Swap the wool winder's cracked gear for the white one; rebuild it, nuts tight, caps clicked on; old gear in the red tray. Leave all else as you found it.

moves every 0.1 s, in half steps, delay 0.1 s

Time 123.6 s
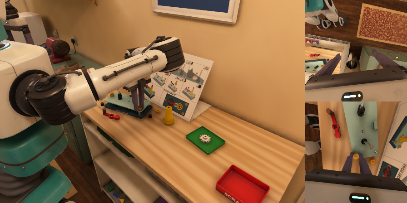C533 R478644450500600500556500583024e508553386 L342586486500600500411500546128e280527444

R502500500500386500500e503504496
R502500500500384500500
R502500500500384500500
R502500500500384500500
R502500500500384500500e500500500
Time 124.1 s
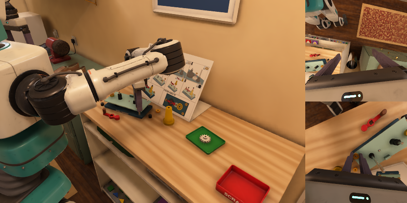C533 R478643450500600500453500588024e509555385 L342586486500600500411500546128e280527444

R502500500500386500500
R502500500500394500510
R500500502500432500507
hold
R500500500
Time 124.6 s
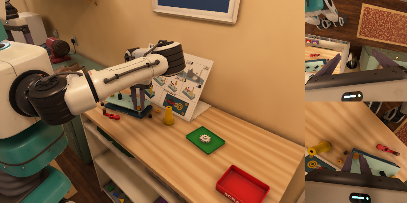C533 R478643450500600500403500525034e509556385 L342586486500600500411500546128e280527444

R500500500500508500500
R500500500500548500500
R500500500500592500500e498490502
R500500500500612500500
R498500500500614500500
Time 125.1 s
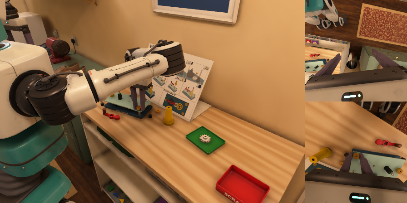C533 R478643451500600500423500564031e508554385 L342586486500600500411500546128e280527444

R498500500500616500500
R500500500500616500500
R500500500502616500500e498490502
R500500500502616500500
R500500500500614500500
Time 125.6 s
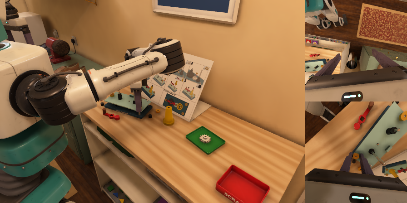C533 R478643451500600500522500598031e508553385 L342586486500600500411500546128e280527444

R500500500500614500500
R500500500500616500500e498490502
R500500500500616500500
R500500500500616500500
R500500500500614500500
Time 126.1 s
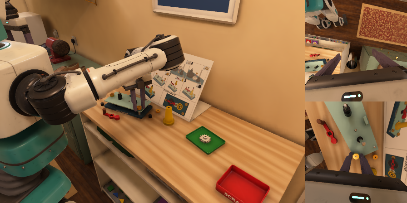C533 R478644450500600500593500536031e508551386 L342586486500600500411500546128e280526444

R500500500500614500500e496486501
R500500500500616500500
R500498500500616500500
R500500500500614500500
R500500500500614498500
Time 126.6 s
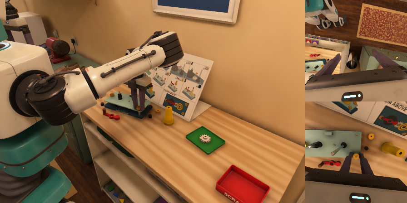C533 R478643450500600500567500426031e507549386 L342586486500600500411500546128e280527444

R500500500500616498500e493484505
R500500500500616500500
R500500500500616502500
R500500500500616500500
R500500500500606500469
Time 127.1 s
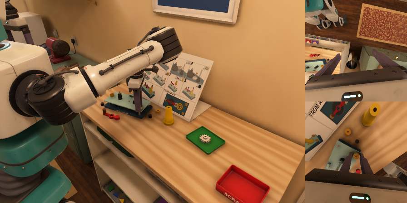C533 R478644450500600500465500406031e505546387 L342586486500600500411500546128e280527444

R500500500500566500500e493486505
R500500500500524500500
hold
hold
hold
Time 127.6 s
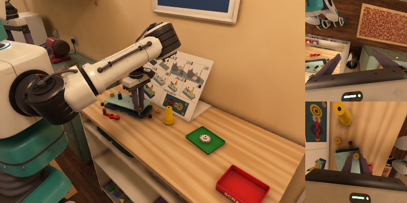C533 R478643450500600500431500428022e505544388 L342586486500600500411500546128e280527444

hold
hold
R502500500500452500500
R502500500500404500500
R502500500500386500500
R502500500500384500500
